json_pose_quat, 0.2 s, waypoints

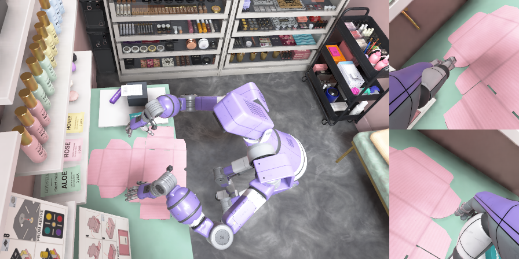R 594 -201 903, -13 2 -99, 97 -18 -14, 96, tips 15 -12 123, 21 106 124, 4 106 125, -13 107 122. L 576 142 923, -17 5 -98, -94 28 18, 30, tips 55 -104 75, 26 -143 97, 5 -153 102, -17 -145 97. Base. Camera 566 588 2180, -17 -51 -84, -98 18 8
{"right": {"position": [0.594, -0.201, 0.903], "rotation": [0.052, -0.766, -0.639, 0.044], "gripper": 0.096, "thumb": [0.015, -0.012, 0.123], "index": [0.021, 0.106, 0.124], "middle": [0.004, 0.106, 0.125], "ring": [-0.013, 0.107, 0.122]}, "left": {"position": [0.576, 0.142, 0.923], "rotation": [0.051, 0.596, -0.798, -0.072], "gripper": 0.030, "thumb": [0.055, -0.104, 0.075], "index": [0.026, -0.143, 0.097], "middle": [0.005, -0.153, 0.102], "ring": [-0.017, -0.145, 0.097]}, "base": [0.000, 0.000, 0.000]}

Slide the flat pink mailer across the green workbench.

{"right": {"rotation": [0.053, -0.766, -0.639, 0.044]}, "left": {"position": [0.599, 0.113, 0.884], "rotation": [0.059, 0.570, -0.815, -0.081], "gripper": 0.029, "thumb": [0.056, -0.103, 0.075], "index": [0.026, -0.144, 0.097], "middle": [0.004, -0.153, 0.102]}}
